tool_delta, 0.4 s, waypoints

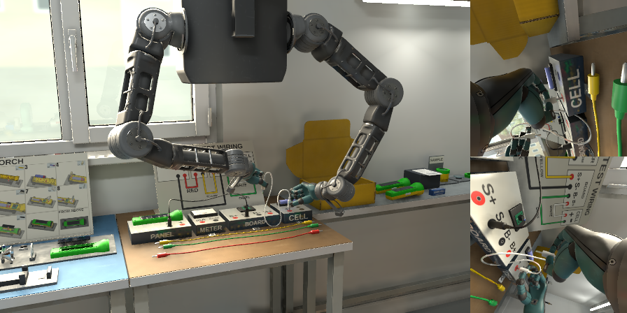R 107 398 1489, 80 53 28, -32 0 95, 0, tips 18 43 105, 18 64 107, 7 45 62, -10 44 55. L 184 472 1516, -91 40 8, -6 8 -100, 1, tips 18 -35 106, 19 -57 108, 6 -46 62, -10 -44 55. Base. Camera 543, 0 19 98, 100 2 0

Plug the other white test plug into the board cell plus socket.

R500500500t501506496i501493497m500500500r500500500 L505500502500500500499t501491495i501508496m500500500r500500500 B500500500
